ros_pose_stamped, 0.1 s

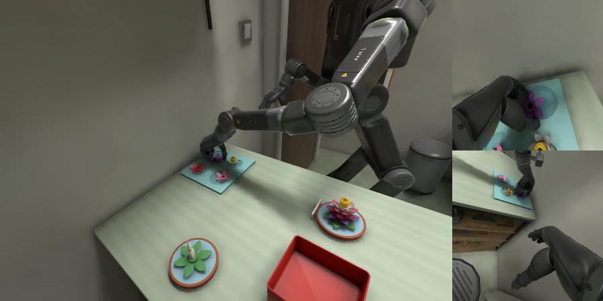R 294 -30 92, 0 0 -100, 91 42 0, 96, tips 15 -12 123, 21 106 124, 4 106 125, -13 107 122, -28 104 102. L 542 210 25, -3 -17 -98, -98 17 0, 45, tips 15 -6 124, 15 -88 126, 6 -43 75, -10 -40 66, -22 -39 59. Base. Camera 350 896 492, 17 -83 -53, -99 -14 -10
right_pose: {position: {x: 0.2942, y: -0.0303, z: 0.0920}, orientation: {x: 0.537, y: 0.843, z: 0.000, w: 0.003}}
right_gripper: {position: 0.0960}
right_thumb: {thumb_x: 0.0150, thumb_y: -0.0120, thumb_z: 0.1231}
right_index: {index_x: 0.0211, index_y: 0.1057, index_z: 0.1242}
right_middle: {middle_x: 0.0040, middle_y: 0.1063, middle_z: 0.1253}
right_ring: {ring_x: -0.0125, ring_y: 0.1067, ring_z: 0.1216}
right_little: {little_x: -0.0281, little_y: 0.1044, little_z: 0.1022}
left_pose: {position: {x: 0.5424, y: 0.2103, z: 0.0249}, orientation: {x: 0.641, y: -0.763, z: 0.058, w: 0.066}}
left_gripper: {position: 0.0449}
left_thumb: {thumb_x: 0.0151, thumb_y: -0.0056, thumb_z: 0.1244}
left_index: {index_x: 0.0152, index_y: -0.0877, index_z: 0.1255}
left_middle: {middle_x: 0.0062, middle_y: -0.0433, middle_z: 0.0746}
left_ring: {ring_x: -0.0099, ring_y: -0.0400, ring_z: 0.0660}
left_little: {little_x: -0.0216, little_y: -0.0392, little_z: 0.0593}
base: {forward: 0.0000, left: 0.0000, turn_left: 0.000}

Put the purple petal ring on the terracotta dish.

right_pose: {position: {x: 0.2942, y: -0.0302, z: 0.0920}, orientation: {x: 0.537, y: 0.843, z: 0.000, w: 0.003}}
left_pose: {position: {x: 0.5422, y: 0.2106, z: 0.0246}, orientation: {x: 0.640, y: -0.763, z: 0.057, w: 0.065}}
left_gripper: {position: 0.0425}
left_thumb: {thumb_x: 0.0151, thumb_y: -0.0086, thumb_z: 0.1244}
left_index: {index_x: 0.0152, index_y: -0.0857, index_z: 0.1255}
left_middle: {middle_x: 0.0061, middle_y: -0.0431, middle_z: 0.0745}
left_ring: {ring_x: -0.0099, ring_y: -0.0402, ring_z: 0.0660}
left_little: {little_x: -0.0211, little_y: -0.0393, little_z: 0.0596}
base: {forward: 0.0002, left: 0.0001, turn_left: -0.001}
